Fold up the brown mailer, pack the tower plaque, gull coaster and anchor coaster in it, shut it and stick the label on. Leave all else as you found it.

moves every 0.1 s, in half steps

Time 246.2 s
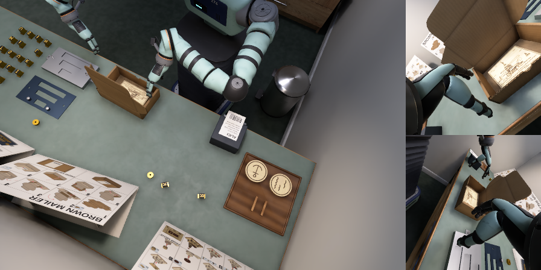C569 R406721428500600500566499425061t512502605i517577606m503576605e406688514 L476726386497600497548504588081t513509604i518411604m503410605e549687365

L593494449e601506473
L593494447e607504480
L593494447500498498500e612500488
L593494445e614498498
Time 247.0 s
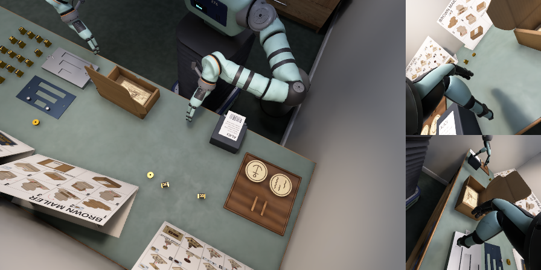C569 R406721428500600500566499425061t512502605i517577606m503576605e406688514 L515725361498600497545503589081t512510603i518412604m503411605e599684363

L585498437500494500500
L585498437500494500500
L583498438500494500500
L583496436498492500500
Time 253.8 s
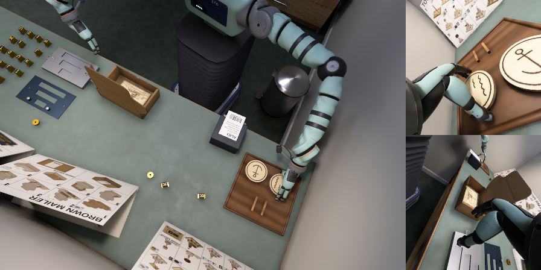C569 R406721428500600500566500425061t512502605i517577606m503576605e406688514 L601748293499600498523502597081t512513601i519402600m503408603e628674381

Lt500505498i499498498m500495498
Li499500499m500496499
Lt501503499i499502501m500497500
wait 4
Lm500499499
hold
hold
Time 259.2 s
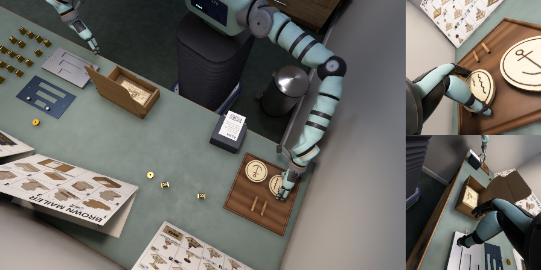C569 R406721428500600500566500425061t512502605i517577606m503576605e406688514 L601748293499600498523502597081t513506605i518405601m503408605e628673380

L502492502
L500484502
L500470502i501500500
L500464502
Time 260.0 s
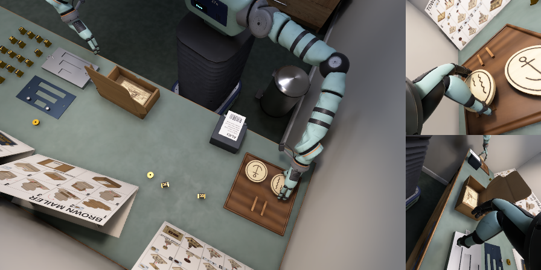C569 R406721428500600500566500425061t512502605i517577606m503576605e406688514 L601742293499600498523502597081t514505605i519404601m503408604e628670382

L500490502
L500462504
L498432506
L485422517500502500500
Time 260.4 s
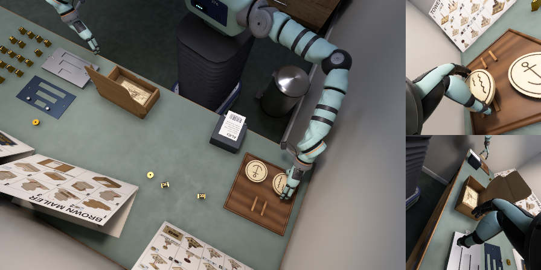C569 R406721428500600500566500425061t512502605i517577606m503576605e406688514 L601735293500600497523503597081t514505605i518402600m503407604e629666383

L466428530500504502500
L442452547500506502500
L425478562500506500500
L417492568500506500500
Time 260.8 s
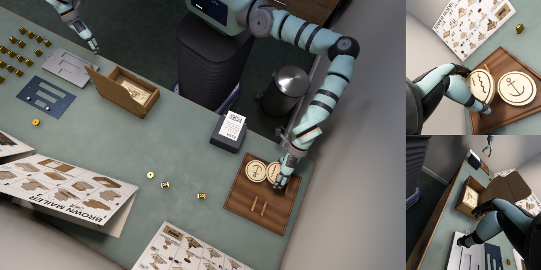C569 R406721428500600500566500425061t512502605i517577606m503576605e406688514 L589725303499600497527503596081t514505605i518402600m503407604e630657388

L416496570502508500500
L414496571502508502500
L414498571502506502500
L416498570502506500500
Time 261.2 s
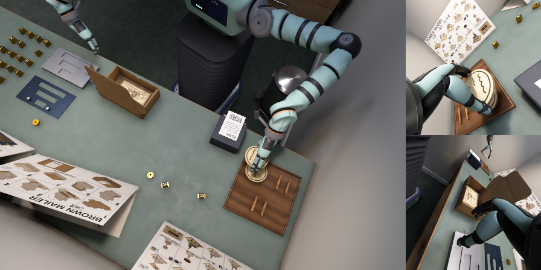C569 R406721428500600500566500425061t512502605i517577606m503576605e406688514 L570724318499600497532503595081t514505605i518402600m503407604e630656389

L415498568500508502500
L415498568500508502500
L415498568502508500500
L417498568502508500500
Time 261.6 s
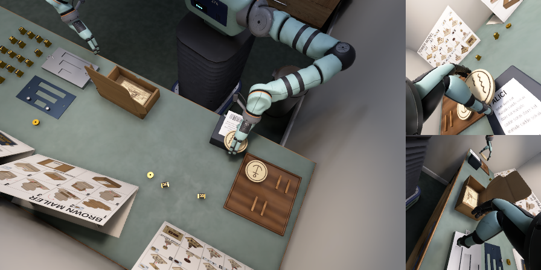C569 R406721428500600500566500425061t512502605i517577606m503576605e406688514 L551724333499600498537503593081t514505605i518402600m503407604e628663383

L417498568500508502500
L416498570500508502500e449558449
L417496568500506500500
L417496568500506500500
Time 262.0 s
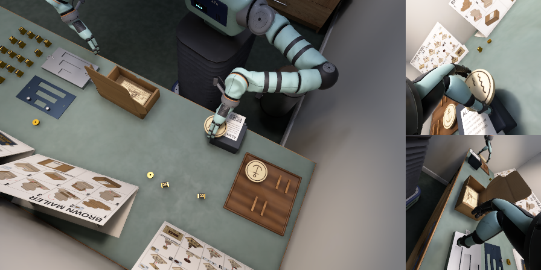C569 R406721428500600500566500425061t512502605i517577606m503576605e406688514 L532724348499600497542503591081t514505605i518402600m503407604e618675372

L417498568500508500500
L415498568500508500500
L415498566500506500500
L415500565500506500500
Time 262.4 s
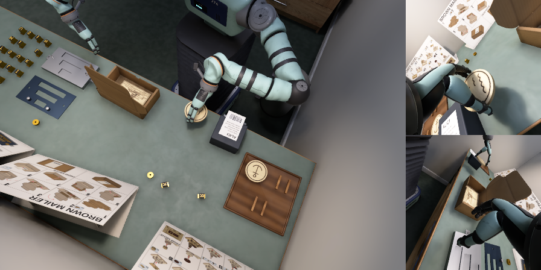C569 R406721428500600500566500425061t512502605i517577606m503576605e406688514 L513725363499600497546503589081t514505605i518402600m503407604e596685362

L413500563
L411502559
L409504557
L411504555
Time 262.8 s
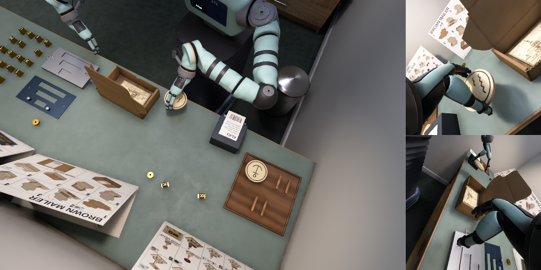C569 R406721429500600500566500425061t512502605i517577606m503576605e406688514 L492726376499600497547503588081t514505605i518402600m503407604e568687360

L411502555
L411502555e395512531
L411504553
L410504549
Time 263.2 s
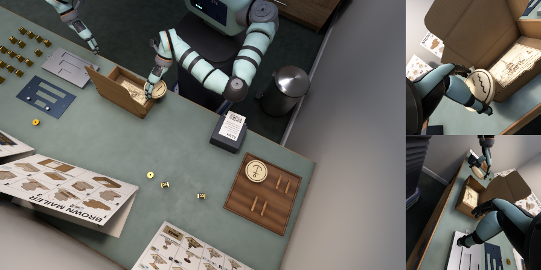C569 R406721429500600500566500425061t512502605i517577606m503576605e406687514 L471727388500600497547503588081t514505605i518402600m503407604e544688367

L414506541
L423510520
L430510498
L439512481502502504500
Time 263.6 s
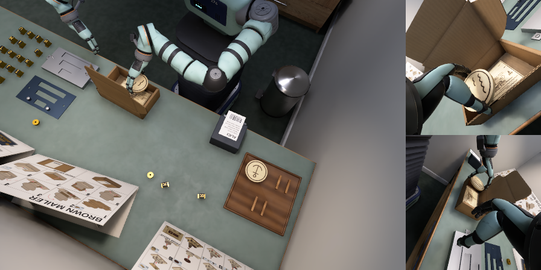C569 R406721429500600500566500425061t512502605i517577606m503576605e406687514 L452730393500600497547502588081t514505605i518402600m503407604e529690377

L449512475
L471506481
hold
hold
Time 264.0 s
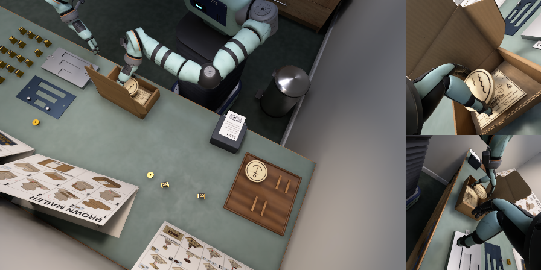C569 R406721429500600500566500425061t512502605i517577606m503576605e406687514 L445732390499600498548502588081t514505605i518402600m503407604e525692380

hold
hold
hold
L504498498
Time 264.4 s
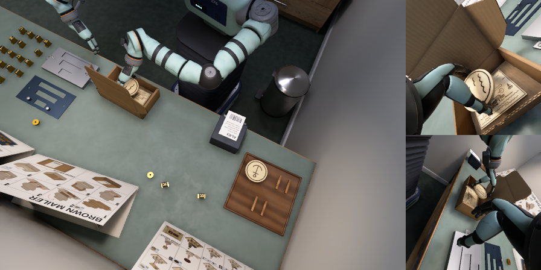C569 R406721429500600500566500425061t512502605i517577606m503576605e406687514 L445732389498600498548502588081t514505605i518402600m503407604e526692380

L506496498
L506496498
hold
hold
hold
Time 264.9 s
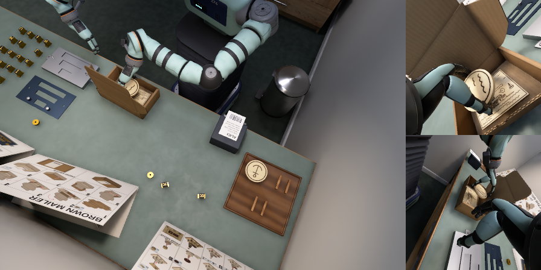C569 R406721429500600500566500425061t512502605i517577606m503576605e406687514 L445732389498600498548502588081t514505605i518402600m503407604e526692379

L500520502498500500500
L500542500
L500548498
L500546498
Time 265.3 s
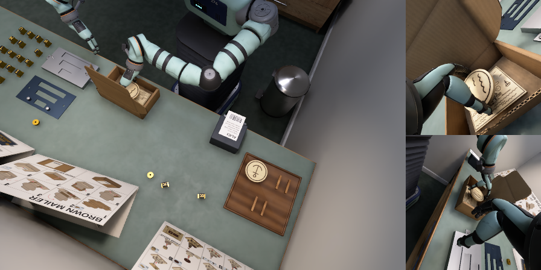C569 R406721429500600500566500425061t512502605i517577606m503576605e406687514 L445740389499600497548503588081t514505605i518402600m503407604e526697381

L500536500
L502524502500502500500
L504518502
L504512502
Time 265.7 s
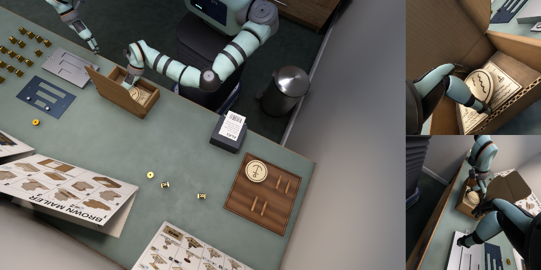C569 R406721429500600500566500425061t512502605i517577606m503576605e406687514 L444747389499600497549503587081t514505605i518402600m503407604e526701382

L504504502
Li501503502
hold
hold
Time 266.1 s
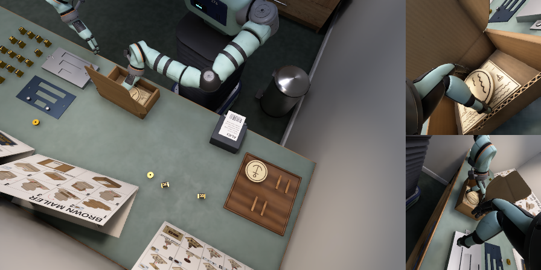C569 R406721429500600500566500425061t512502605i517577606m503576605e406688514 L444748389499600498549502587081t514505605i519403601m503407604e526701382

Lt500493501m500507501
Lt500498501i500499500m500502501
Lt500501500i500498499m500499500
Lt500501500i500497498m500499499
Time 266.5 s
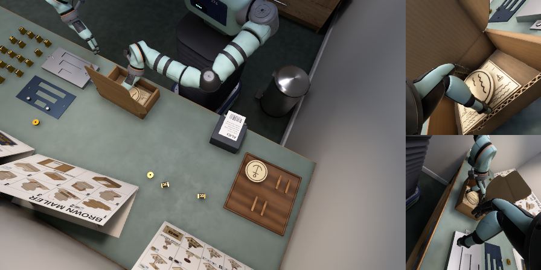C569 R406721429500600500566500425061t512502605i517577606m503576605e406688514 L444748389499600498549502587081t514505605i519404601m503406604e526701382

Lt500502500i500496498m500499499
Lt500503499i500496497m500498498
Lt500507498i500494496m500496497
Lt499513495i499499499m500496497
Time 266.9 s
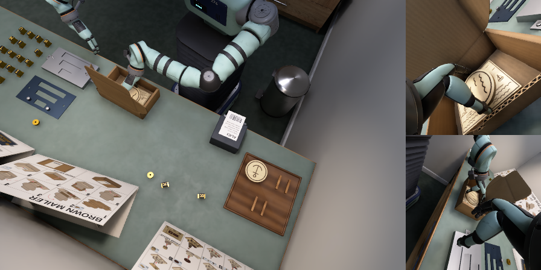C569 R406721429500600500566500425061t512502605i517577606m503576605e406688514 L444748389499600498549502587081t514507604i519401600m503404602e526701382

L502500502t499513493i499502500
Lt499508495i499504501m500497498
Lt500501498
Lt500503499i500501500m501502501
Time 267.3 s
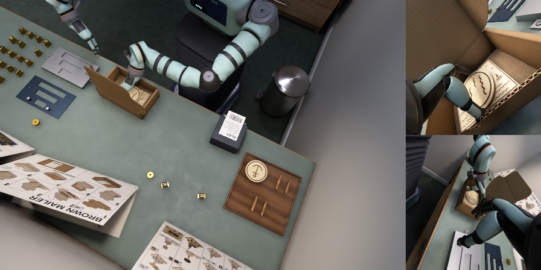C569 R406721429500600500566500425061t512502605i517577606m503576605e406687514 L444748389499600497549503587081t513516600i518407602m503402600e526701382

Lt500501500i500501499m501500500
Lt500497501i500506502m500503501
Lt500490503i500506501m500505501
Li500503500m500505502
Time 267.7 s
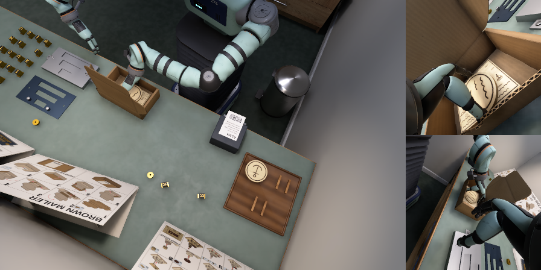C569 R406721429500600500566500425061t512502605i517577606m503576605e406687514 L444748389499600497549503587081t512514601i517413605m504405601e526701382

Lt500502500i500492496m500500501
L504494500i500490495
L504488500t501504499i501490495
L502480500i501492496
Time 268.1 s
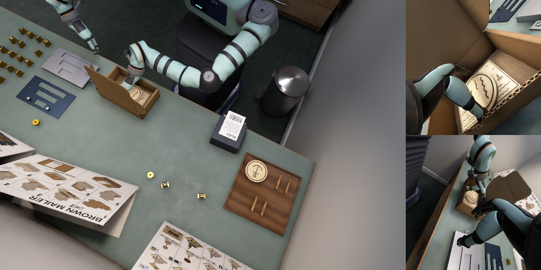C569 R406721429500600500566500425061t512502605i517577606m503576605e406688514 L444747389499600497549503587081t512516601i517408603m504405602e526701382

L502476500t501500500
Lt500499500i500496498
L504494502i500497498
hold
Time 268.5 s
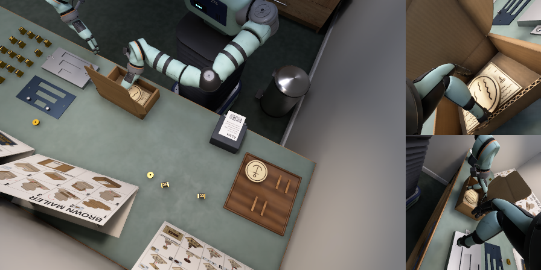C569 R406721429500600500566500425061t512502605i517577606m503576605e406687514 L444744389499600497549503587081t513515601i518405602m504405602e526699381

hold
L504478500t500498501i500505502m500503501
L506456502t500496502i500505502m500505502
L522438507m500505503
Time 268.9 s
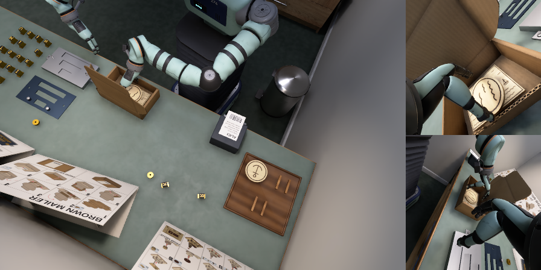C569 R406721429500600500566500425061t512502605i517577606m503576605e406687514 L445738389499600497549503587081t513513602i518412605m504408604e526697381

L543430514i500501500m500499500
L569442520t500492502i500505501m500502500
L589460517t500481503i500511502m500506500
L598476493t500475503i500514503m500510502
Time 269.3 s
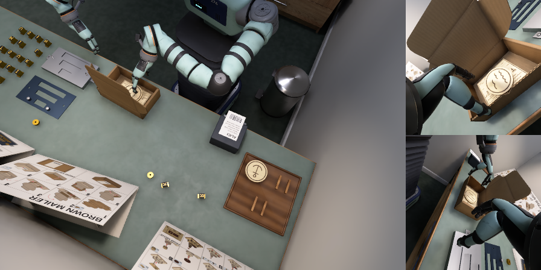C569 R406721429500600499566499425061t512502605i517577606m503576605e406687514 L461728392497600497549504587071t513501605i517423607m504412604e534691373

L598486465t500502500i500493498m500499501
L596490451t500513498i500486496m500497500
L595492447t500518497i500485496
L595492447m500498500
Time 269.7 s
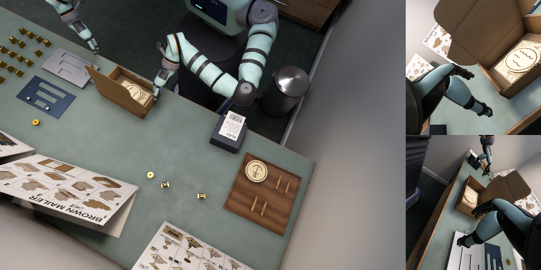C569 R406721428500600500566499425061t512502605i517577606m503576605e406688514 L482726381498600497549504587081t513508604i517415606m504411605e554689363

L597492447t500504499
L595492445500498498500e611502486
L593494441500496498500e612502496
L591496437500496498500e614496506
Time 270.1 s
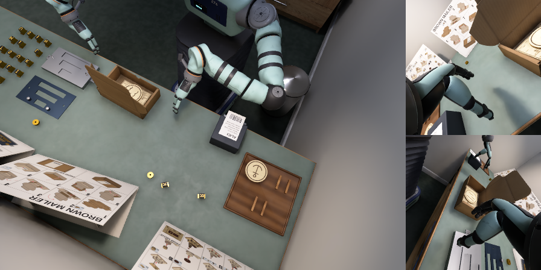C569 R406721429500600500566499425061t512502605i517577606m503576605e406688514 L502725369498600497548503588081t513511603i517414605m504410605e580689360

L589496437500496498500e613490516
L587498435500494498500
L585498434500494498500
L585498434500494500500
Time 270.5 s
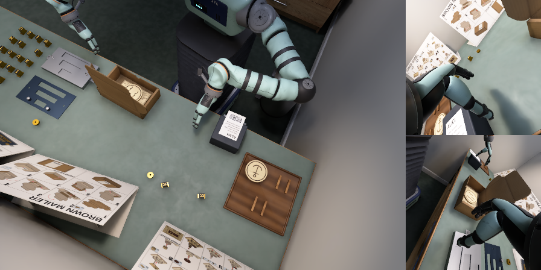C569 R406721429500600500566499425061t512502605i517577606m503576605e406688514 L522725354499600497544503590081t513511603i517414605m504410605e604684365

L585498434500492500500
L585498434500492500500
L583498434498494500500
L583496434498494500500
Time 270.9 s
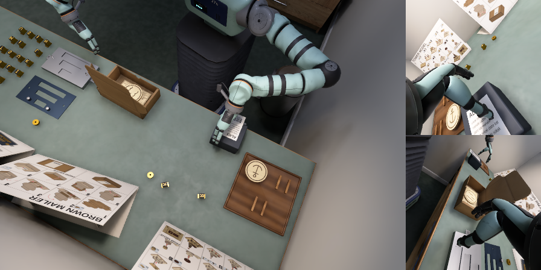C569 R406721428500600500566500425061t512502605i517577606m503576605e406688514 L540725339499600497540503592081t513511603i517414605m504410605e622674376

L583496434500494500500
L585498434500494500500
L585498434500492500500
L583498434500492500500
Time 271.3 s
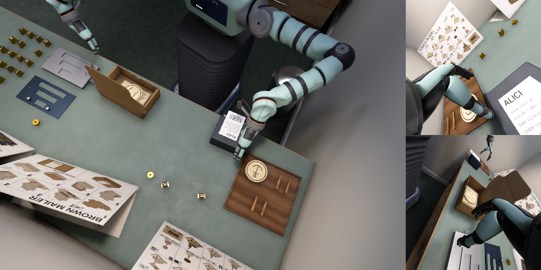C569 R406721428500600500566500425061t512502605i517577606m503576605e406688514 L559725323499600498535503594081t513511603i517414605m504410605e628662384

L583498436498494500500
L581500436498494500500
L575508440500494500500
L552532461500496498500
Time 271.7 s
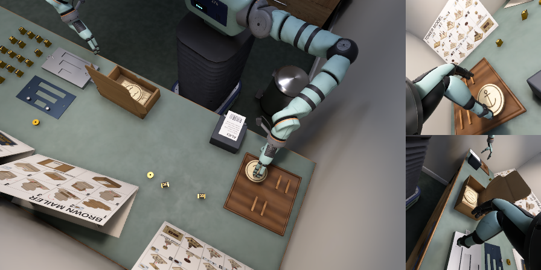C569 R406721428500600500566500425061t512502605i517577606m503576605e406688514 L576727309499600498531503595081t513511603i517413605m504410605e629659386

L527552481
L510536493498498500500
L502510502
hold
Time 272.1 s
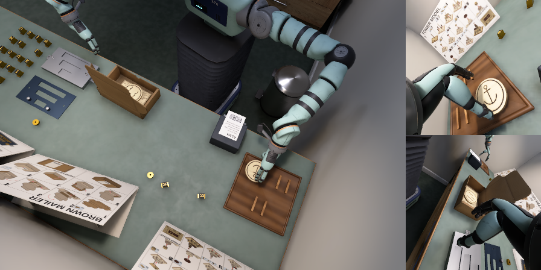C569 R406721428500600500566500425061t512502605i517577606m503576605e406688514 L578734308499600497530503595081t513511603i517413605m504410605e629663385

hold
hold
hold
L498496502
L498496504
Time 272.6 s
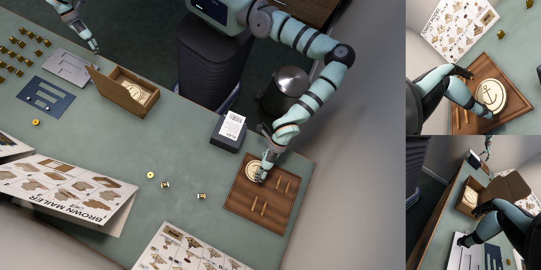C569 R406721428500600500566500425061t512502605i517577606m503576605e406688514 L578734308499600497530503595081t513511603i517413605m504410605e629663385

hold
hold
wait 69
L500500502t500497501i500501500m500503500
L500516500t500503499i500495498m500497499
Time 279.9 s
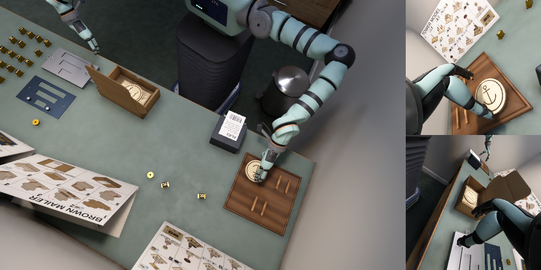C569 R406721428500600500566500425061t512502605i517577606m503576605e406688514 L577734308499600497530503595081t513510603i517413605m504411605e629664385

L500534500t500509495i500490494m500491495
L500540500t500509495
L502538498502500500500
L502530500
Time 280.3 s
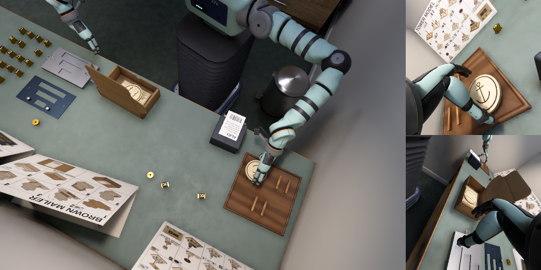C569 R406721428500600500566500425061t512502605i517577606m503576605e406688514 L578743307499600498530502595081t513518599i517404600m504402601e629670383

L500522502
L500516502
L500514502
L500508502
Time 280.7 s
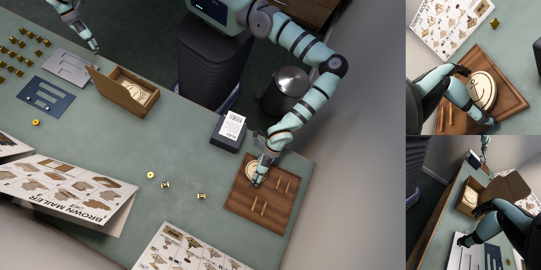C569 R406721428500600500566500425061t512502605i517577606m503576605e406688514 L577748307499600498531502595081t513518598i517403599m504402600e629673382

hold
hold
hold
Lt500496503i500503502m500506503
Lt500490505i500508505m500511505
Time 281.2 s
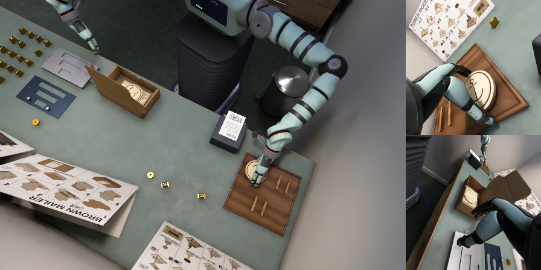C569 R406721428500600500566500425061t512502605i517577606m503576605e406688514 L577748307499600498531502595081t513517600i517404600m504404602e629673382

Lt500490505i500509505m500512504
Lt500492503i500509504m500504502
Lt500499501i500504502m500499500
Lt500497501i501500500m500503501
Lt500491502i500504501m500506501
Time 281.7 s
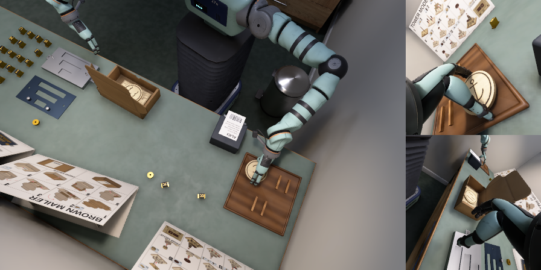C569 R406721428500600500566500425061t512502605i517577606m503576605e406688514 L577748307499600498531502595081t512512603i518410604m504411605e629673382

Lt500485503i500508502m500508501
Lt501485503i499508502
Lt501482504i499511504m500511501
Lt501483504
hold
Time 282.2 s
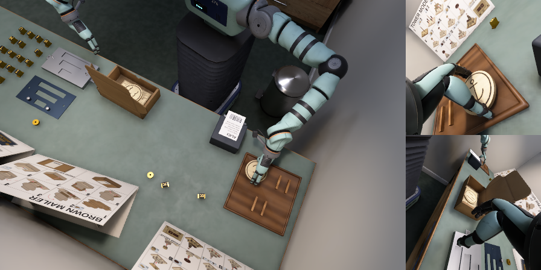C569 R406721428500600500566500425061t512502605i517577606m503576605e406688514 L577748307499600498531502595081t513510603i518411604m503412605e629673382

L502500502t500483504m500510500
hold
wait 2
Lt500481504i501496498m501509500
Lt500484504i501497499
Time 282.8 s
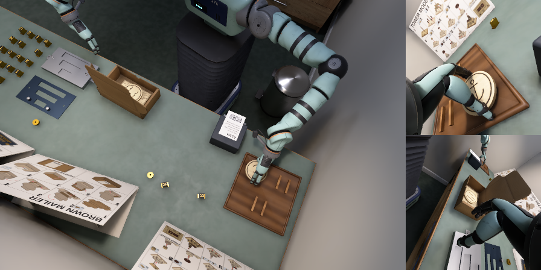C569 R406721428500600500566500425061t512502605i517577606m503576605e406688514 L577748307499600498531502595081t513511603i518410604m503413605e629673382

Li501497499
Lt500487503i502493497m500512501
Li501495498
Lm500510501
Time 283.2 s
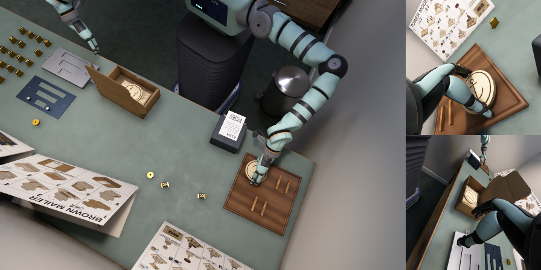C569 R406721429500600500566500425061t512502605i517577606m503576605e406688514 L577748307499600498530502595081t513509604i519403601m503411604e629673382

hold
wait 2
L500492502
L500482502
L502472500
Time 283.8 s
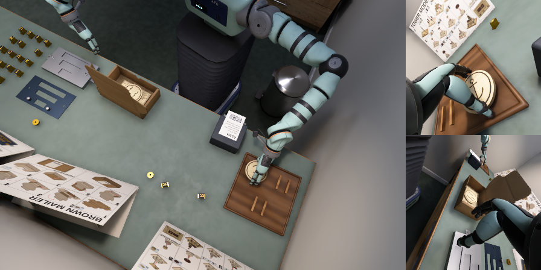C569 R406721428500600500566500425061t512502605i517577606m503576605e406688514 L577747307499600498530502595081t513508604i519402600m503410604e629672382

L502466502
L500474504
L500488502
hold
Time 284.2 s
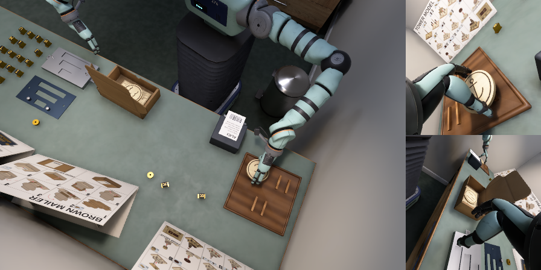C569 R406721429500600500566500425061t512502605i517577606m503576605e406688514 L577742307499600498530502595081t513508604i519402600m503410604e629669383

hold
L500462502
L498428504
L485422517498502500500
